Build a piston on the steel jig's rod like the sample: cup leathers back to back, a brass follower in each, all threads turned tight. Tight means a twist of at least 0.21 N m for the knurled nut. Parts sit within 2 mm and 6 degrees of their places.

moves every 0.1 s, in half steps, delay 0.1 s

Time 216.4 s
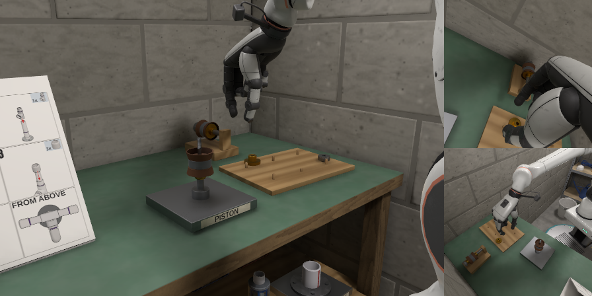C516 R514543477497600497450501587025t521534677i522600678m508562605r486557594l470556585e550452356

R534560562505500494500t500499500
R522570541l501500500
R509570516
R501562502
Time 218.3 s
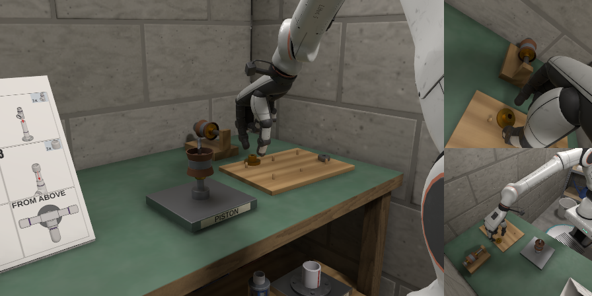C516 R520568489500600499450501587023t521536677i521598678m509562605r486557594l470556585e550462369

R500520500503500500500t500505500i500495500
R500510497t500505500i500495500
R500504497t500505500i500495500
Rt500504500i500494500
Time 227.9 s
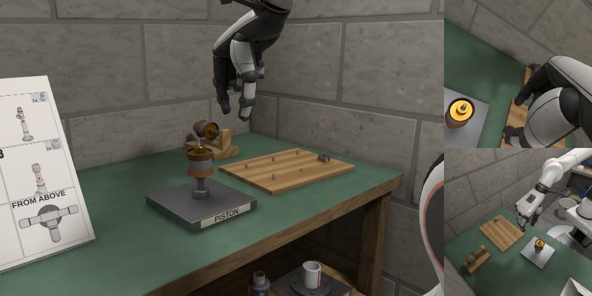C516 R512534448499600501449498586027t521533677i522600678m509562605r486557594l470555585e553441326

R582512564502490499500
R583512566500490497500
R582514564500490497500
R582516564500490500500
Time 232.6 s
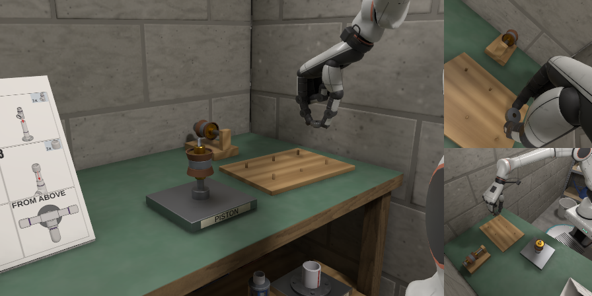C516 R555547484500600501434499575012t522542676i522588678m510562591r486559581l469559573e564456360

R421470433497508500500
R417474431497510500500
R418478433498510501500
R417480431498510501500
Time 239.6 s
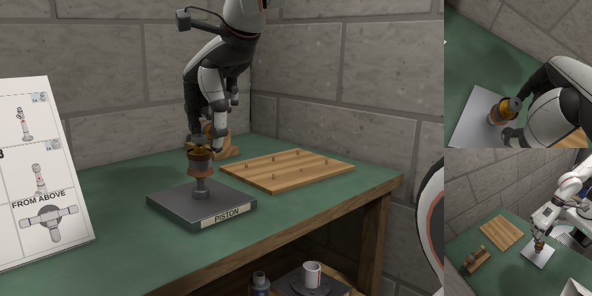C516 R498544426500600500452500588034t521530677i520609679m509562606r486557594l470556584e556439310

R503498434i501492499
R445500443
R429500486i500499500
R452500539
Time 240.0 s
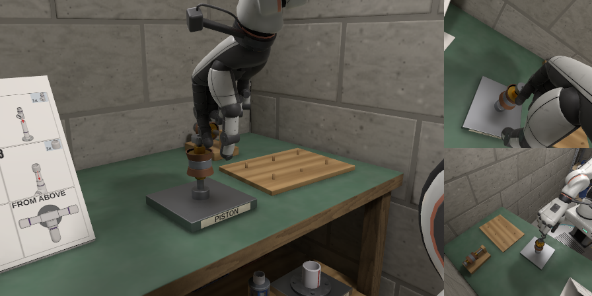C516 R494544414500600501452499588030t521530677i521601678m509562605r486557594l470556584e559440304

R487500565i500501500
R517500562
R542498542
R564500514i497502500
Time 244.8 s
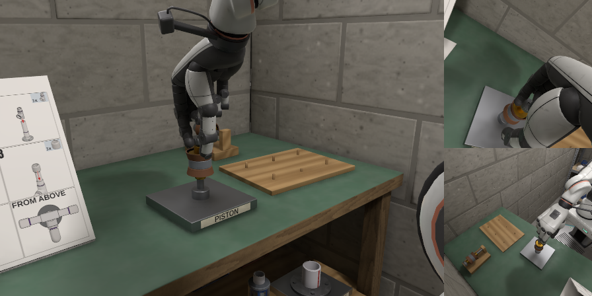C516 R489545423500600500452501588029t521530677i524599678m509562606r486557594l470556584e554439313

R562500512i498500499
R560500475i498494499
R549500444i499491499
R503498434i500490499
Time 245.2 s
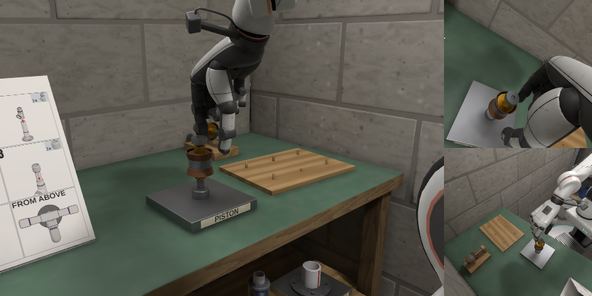C516 R500545424500600500452500588033t521530677i520607678m509562606r486557594l470556584e557439306

R447498442i501494499
R434500486i501499500
R454500539i501501500
R487500565
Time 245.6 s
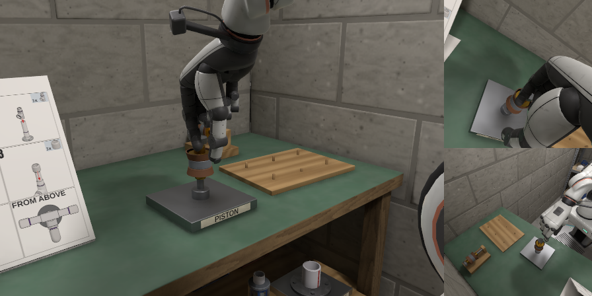C516 R491545416500600501452499588030t521530677i521601678m509562605r486557594l470556584e556439308

R517500562
R543498541i497506501
R562500512i497502501
R562500473i498495500
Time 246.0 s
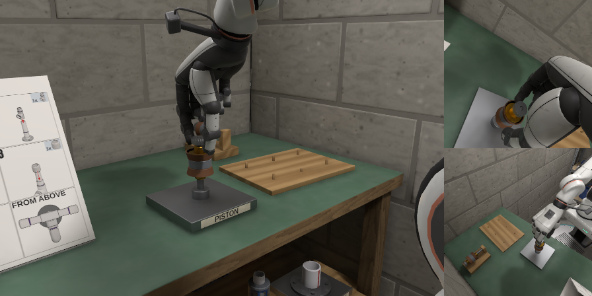C516 R494545427500600500451500587034t521530677i521609679m509562606r486557594l470556584e554439313

R550500443i500492499
R504498433i501490499
R448498444i501494499
R432500487i500499500
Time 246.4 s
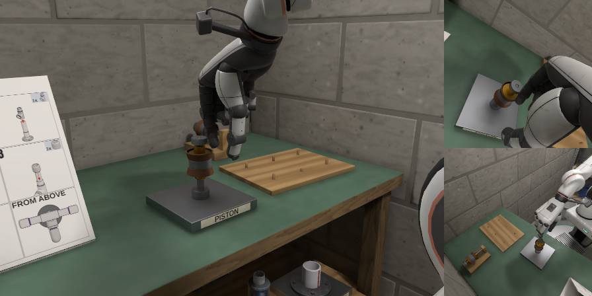C516 R500545418499600501452499588031t521530677i521603678m509562605r486557594l470556584e558440304

R453500538i500501500
R487500565
R517500562i500501500
R543498541
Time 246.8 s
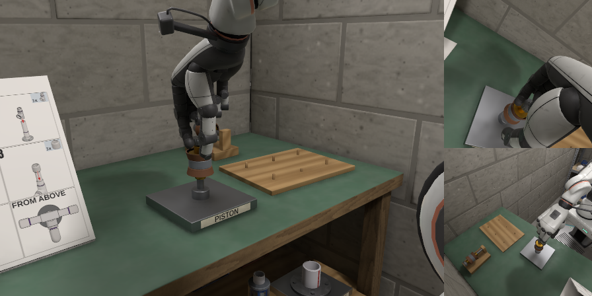C516 R489545423500600500452501587029t521530677i523600678m509562606r486557594l470556584e554439313

R564500511
R562500473
R551500444i500491499
R504500433i501490499
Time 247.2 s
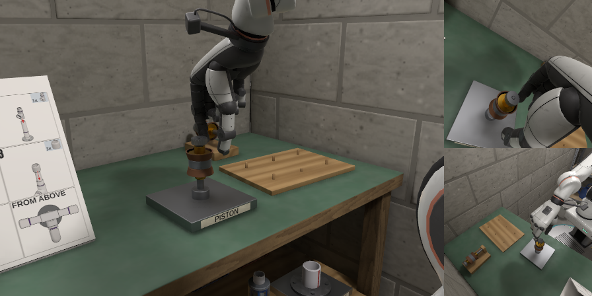C516 R500545424500600500452500588033t521530677i520608678m509562606r486557594l470556584e557439307

R447498442
R434500486i500499500
R453500538i500501500
R484500560
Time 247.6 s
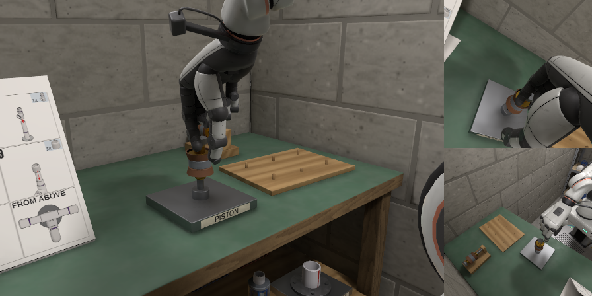C516 R491545416501600501452499588030t521530677i521601678m509562605r486557594l470556584e556439308

R505500553
R513502547i499504501
R513508547i498503501
R507508534i499500500
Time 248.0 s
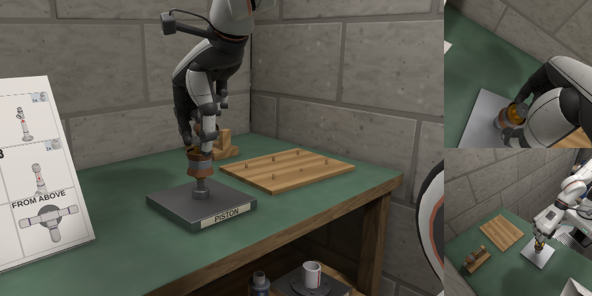C516 R490546427500600500452501588031t521530677i522603678m509562606r486557594l470556584e552440317

hold
R504498502i500498500
Ri500499500
hold
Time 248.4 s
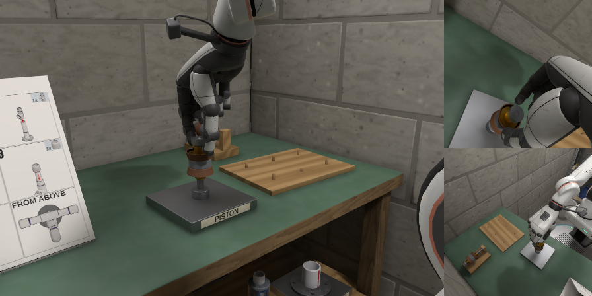C516 R491547431500600500452500588031t521530677i521603678m509562606r486557594l470556584e551440319

Rt500498500i500503500m500500502
Rt500486502i501516502m499501519
Rt500474502i504527502m497523551
Rt500463499i510537499m496566566
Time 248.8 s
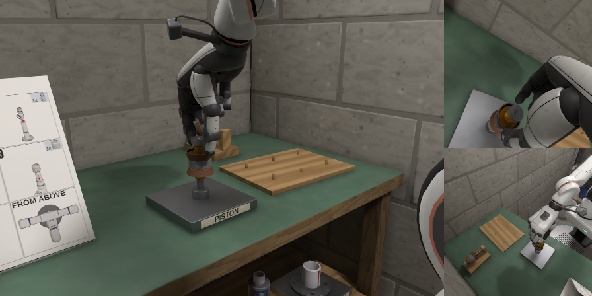C516 R491547431500600500452500588037t521527677i522608679m509561611r486557594l470556584e551440319

Rt501471498i508525498m498574548
Rt500479497i508514498m500563522
Rt500491498i504507498m504531502
Rm503514500
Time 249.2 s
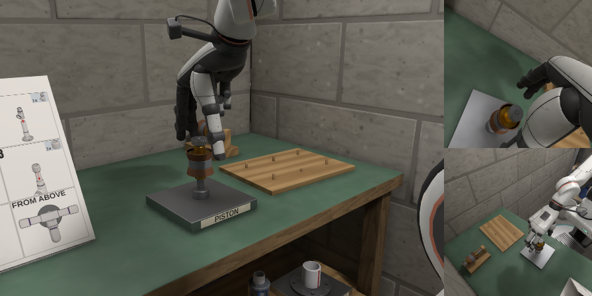C516 R491547431500600500452500588135t522487676i532645678m506641679r486557594l470556584e551440319

hold
hold
R502498499500486500500t500509502i500492501m500495500
R502498499500470500500t500505501
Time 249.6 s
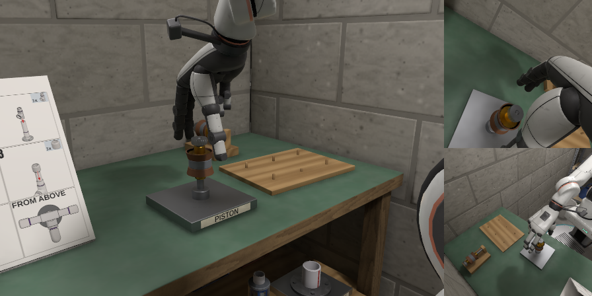C516 R491547431500600500452500588136t521484675i534649677m509649678r486557594l470556584e551440319

R500498500500464500500t500506501i500493501
R500498500498464501500t500505500i500495500m500496500
R503498500500462503500i500495500m500496500
R503498500500462503500t500504500i500496500m500496500
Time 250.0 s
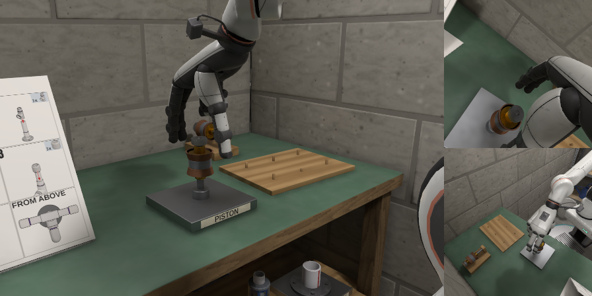C516 R490547431501600500430501571125t521494677i534638678m508642678r486557594l470556584e551440323

R502498499501464502500t500504500i500496500m500496500
R500498500501464502500t500504500i500496500m500496500
R500498500498464501500t500504500i500496500m500496500
R503500500498464501500t500504500i500496500m501495500
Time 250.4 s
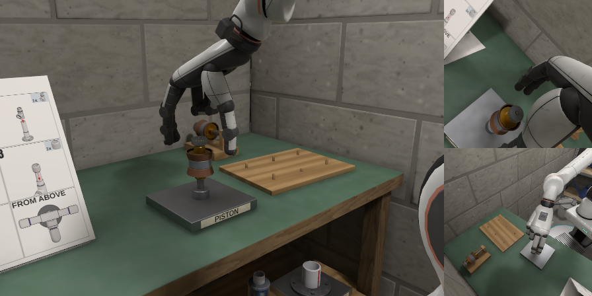C516 R490546431500600501413499549114t522499677i534632678m508637678r486557594l470556584e550442329

R503500500498464501500t500504500i500496500m501495500
R502500499498466501500t500504500i500496500m500495500
R502500499498478501500t500504500i500496500m500495500
Rt500504500i500495500m500495500
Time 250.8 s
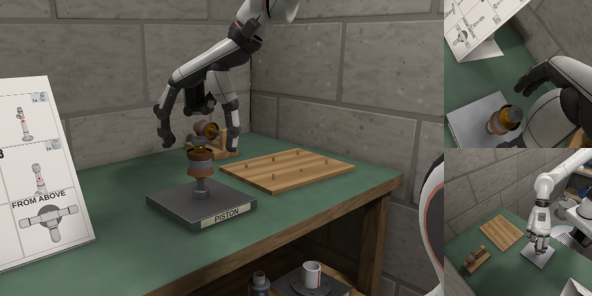C516 R490547431499600500403499525104t522504677i534627678m509631678r486557594l470556584e549443335

Rt500504500i500495500m500495500
Rt500504500i500495500m500495500
Rt500504500i500495500m500495500
Rt500504500i500495500m500495500
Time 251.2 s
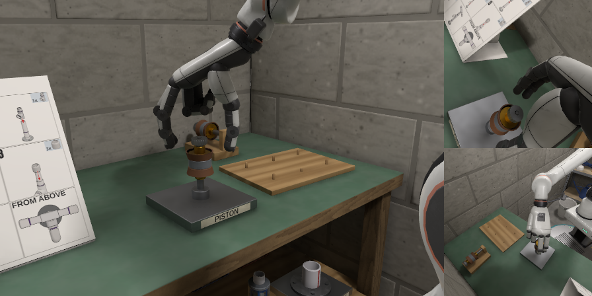C516 R490547431499600500403499524093t522509677i533621678m509625678r486557594l470556584e549443336

Rt500504500i500495500m500495500
Rt500504500i500495500m500495500
Rt500504500i500495500m500495500
Rt500504500i500495500m500495500
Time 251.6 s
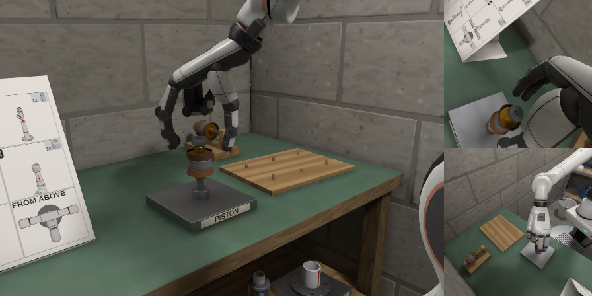C516 R490547431499600500403499524082t522513677i533615678m509619678r486557594l470556584e549443336

Rt500504500i500495500m500495500
Rt500504500i500495500m500495500
Rt500504500i500495500m500495500
Rt500504500i500495500m500494500
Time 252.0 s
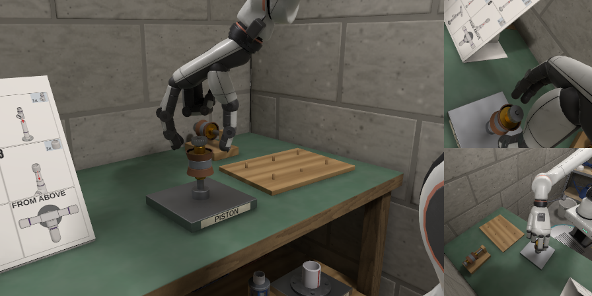C516 R490547431499600500403499524071t522518677i533609678m509612678r486557594l470556584e549443336

Rt500504500i500495500m500494500
Rt500504500i500495500m500494500
Rt500505500i500495500m500494500
Rt500505500i500495500m500494500
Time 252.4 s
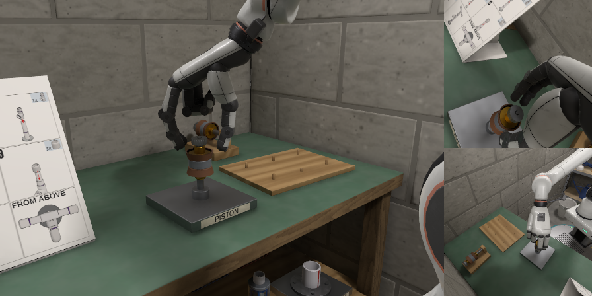C516 R490547431499600500403499524059t522523677i533602678m509605678r486557594l470556584e549443336

Rt500505500i500495500m500494500
Rt500505500i500495500m500494500
Rt500505500i500495500m500494500
Rt500505500i500495500m500494500
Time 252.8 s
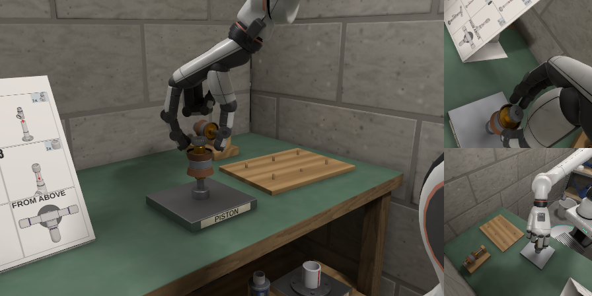C516 R490547431499600500403499524046t522529677i533596678m509597678r486557594l470556584e549443336

Rt500506500i500495500m500494500
Rt499506500i500495500m500494500
Rt499506500i500494500m500494500
Rt500506500i500494500m500494500
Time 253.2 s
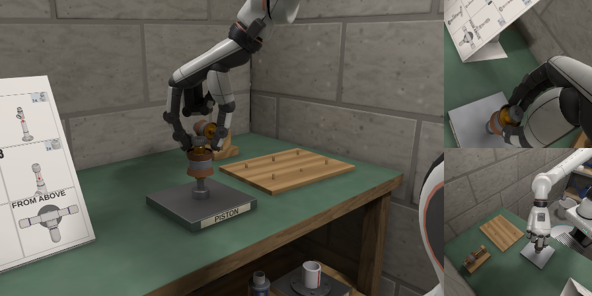C516 R490547431499600500403499524034t522535677i533590678m509590678r486557594l470556584e549443336

Rt500506500i500494500m500494500
Rt500506500i500500499m500499500
Rt500506500m500500499
Rt501510497i499493498m500494497r500500499l500500499
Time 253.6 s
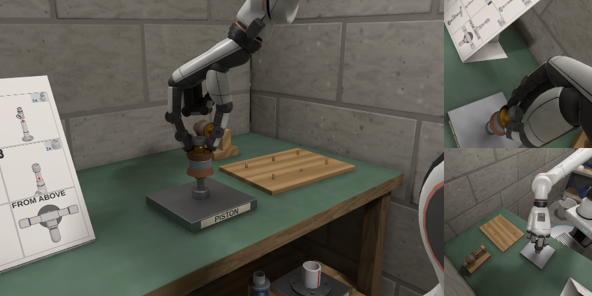C516 R490547431499600500403499524024t521542677i534587678m509586679r486557594l470556584e549443336

Rt502520494i498486497m499488495r500500496l500500496
Rt503529490i497481495m499483493l501500496
Rr500500496l501501496
R502496499500514500500t503529490i497483494r500500496l501501496
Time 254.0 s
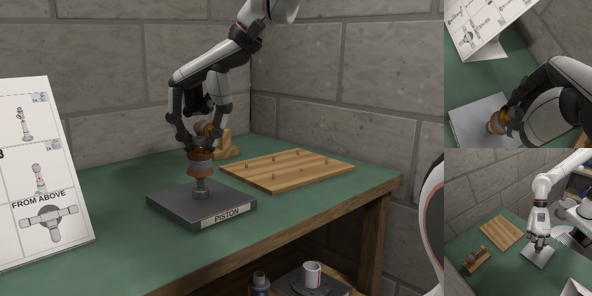C516 R490547431499600500403499524019t522544677i534585678m508583678r486557590l470556581e549443336

R502494499500530500500i497483494r500500496
R502494499502542499500r500501496l500501497
R502494499500550500500r500501496l500501497
R502496499500554500500
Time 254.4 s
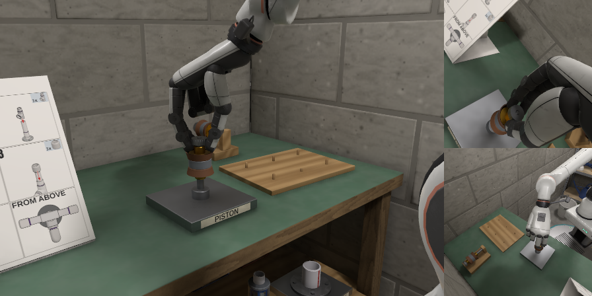C516 R490547431500600499411500546018t521545676i535584678m509583678r486557585l470557577e550442329

R502496499502552499500r499501496l500501497
R500496497502548499500
R502496499502542499500
R502496499502538499500r500502498l500501499
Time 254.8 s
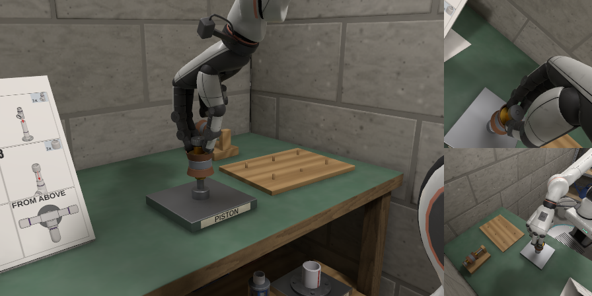C516 R490547431499600498435501576018t520545676i534584678m509583678r486558581l469559573e551440321

R502496499502536499500
R502496499502536499500
R502496499502536499500t505529490r499502499
R502494499502536499500
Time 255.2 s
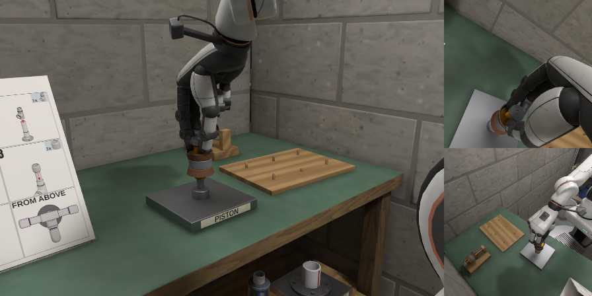C516 R490547431499600499457501590017t520545676i535584678m509583678r486560580l469559572e551440319

R502494499500538500500
R500494500500540500500
R500494500499544498500
R502494499500552497500
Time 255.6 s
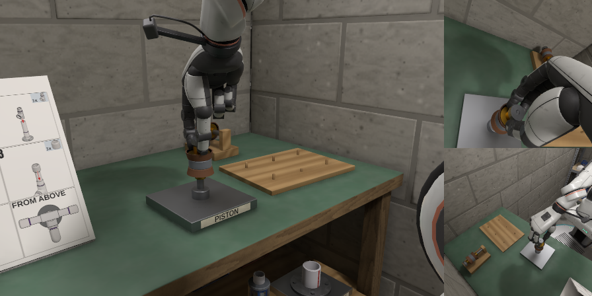C516 R490547430499600498484502599017t520545676i535584678m509583678r485561579l469560572e550440319

R503494500502556499500
R501494502502556499500
R501492502502540499500
hold
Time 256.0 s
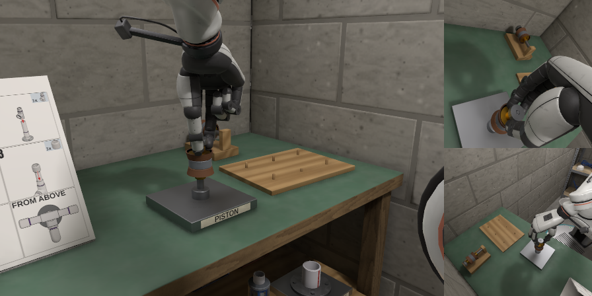C516 R490548431499600499523501597016t520545676i534583678m508582677r485561579l469560572e546441322

R503492500499504498500
Rt507529490m500488495
hold
hold
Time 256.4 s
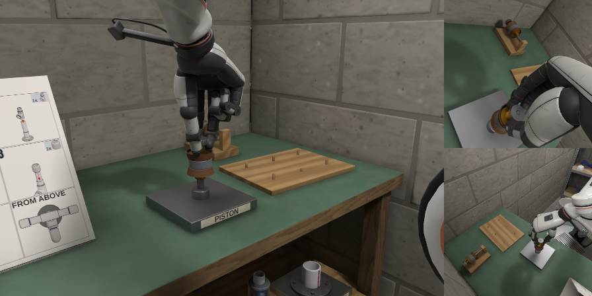C516 R490548431500600499527501596016t521545676i534583678m509582678r485561579l469560572e545441323

hold
R501492502500516500500
R503492500500532500500
R502492499500546500500
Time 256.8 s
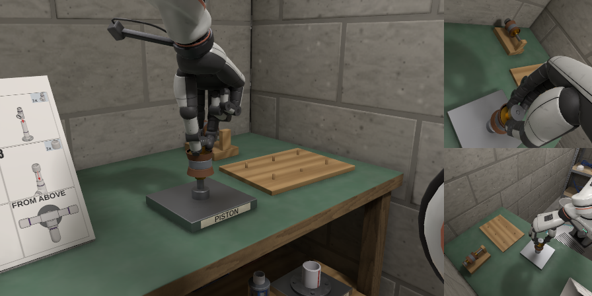C516 R490548431500600499531501595016t521545676i534582678m509581678r485561579l469560572e545441324

R500492500500554500500
R500492500500556500500
R503492500499556498500
R503492500497558500500
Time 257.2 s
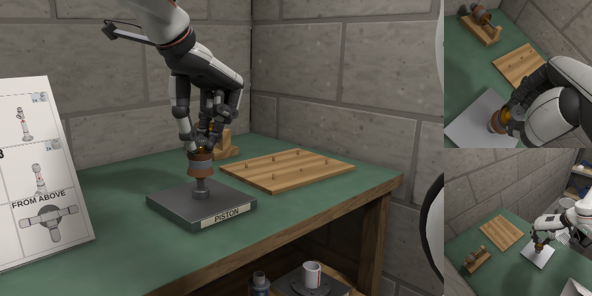C516 R490548431499600500566501575016t520545676i534582678m509582678r485561579l469560572e536444332

R503492500497558500500
R503492500497556500500t508529490
R503492500499554498500
R503492500499536498500
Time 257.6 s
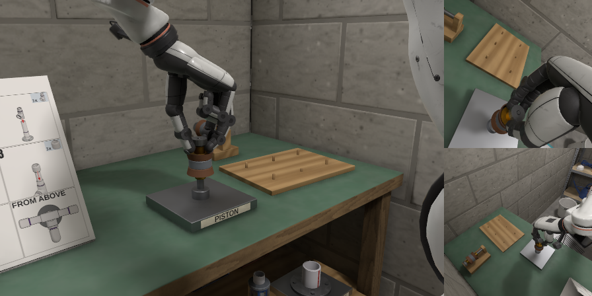C516 R490548431499600500591501541016t519545676i534582678m510582678r485561579l469560572e528450341

hold
Rt510529490m498487494
hold
R504492499498504501500
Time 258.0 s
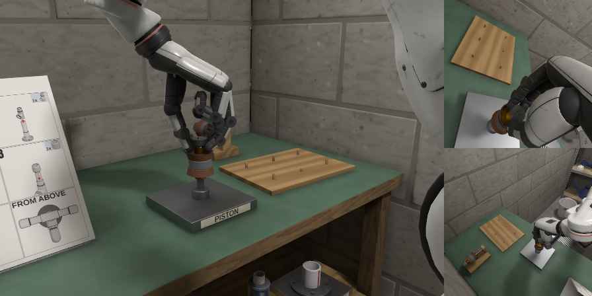C516 R490548431500600500595500532016t519545676i534582678m509582678r485561579l469560572e527451342

R504492499498516501500t511530489
R503492498498532501500
R502492499498546501500
R503492500498556501500
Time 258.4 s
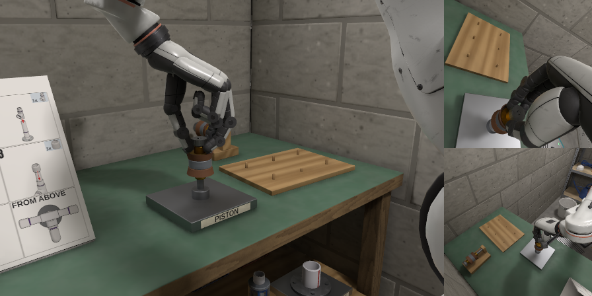C516 R490548431500600500598500517016t520545676i534582678m508581678r485561579l469560572e524454347

R503492500498558501500
R503490498498558501500
R502490496498558501500
R502490496498556501500
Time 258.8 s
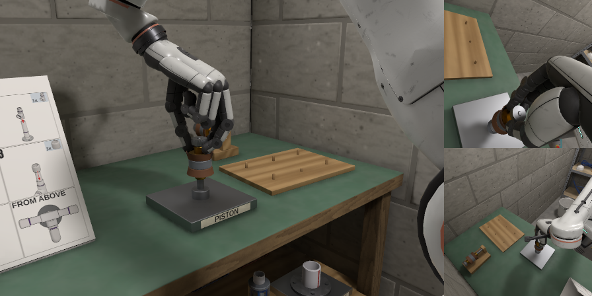C516 R490548431500600500597500477016t519545676i534580677m509583679r485561579l469560572e520461356

R501492494498536501500
hold
R501490494500504500500
Rt512530489
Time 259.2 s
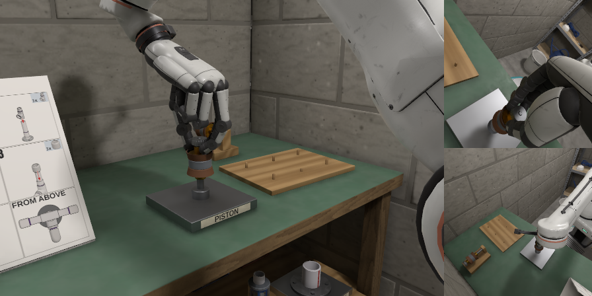C516 R490548431500600500591500458016t520545676i534580677m508583679r485561579l469560572e519464359

hold
R502498499500500500500
hold
hold
hold
